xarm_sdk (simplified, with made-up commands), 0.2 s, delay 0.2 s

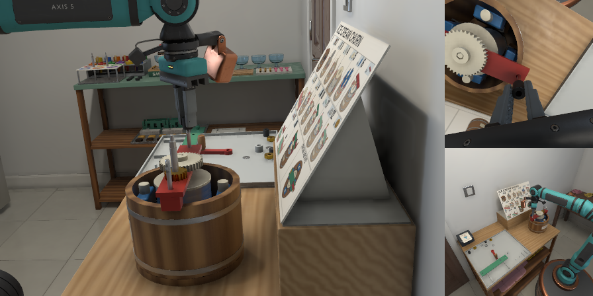R 515 191 1041, 0 0 -100, -82 57 0, 18. Camera 930 -628 1284, -37 87 -32, 93 37 -7
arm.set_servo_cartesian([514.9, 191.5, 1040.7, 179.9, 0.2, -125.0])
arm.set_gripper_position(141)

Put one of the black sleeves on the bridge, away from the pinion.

arm.set_servo_cartesian([514.6, 191.2, 1028.7, 179.9, 0.3, -125.0])
arm.set_gripper_position(1)
